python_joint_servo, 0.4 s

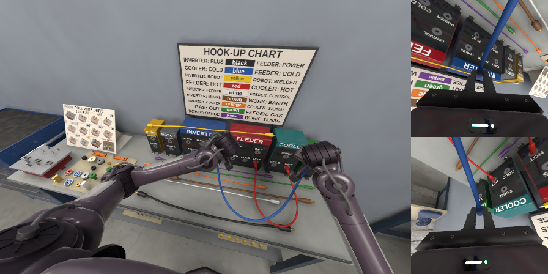R joints 24 27 -22 112 1 -100 54, 587 -265 1166, 55 -36 -75, 58 82 3, 16. L joints 46 30 -61 109 22 -105 69, 582 143 1166, 63 38 -67, -59 80 -10, 16. Torso joints 889. Base. Camera 136 26 1608, 71 24 -66, 32 -95 0
right.servo_j([0.422, 0.468, -0.380, 1.959, 0.026, -1.740, 0.942])
right.gripper.move(0.016)
left.servo_j([0.804, 0.518, -1.060, 1.903, 0.376, -1.831, 1.201])
left.gripper.move(0.016)
torso.move(0.889)
base.move(0.000, 0.000, 0.000)

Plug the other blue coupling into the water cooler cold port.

right.servo_j([0.327, 0.373, -0.296, 1.888, -0.027, -1.533, 0.786])
right.gripper.move(0.000)
left.servo_j([0.782, 0.375, -1.113, 1.749, 0.343, -1.704, 1.172])
left.gripper.move(0.000)
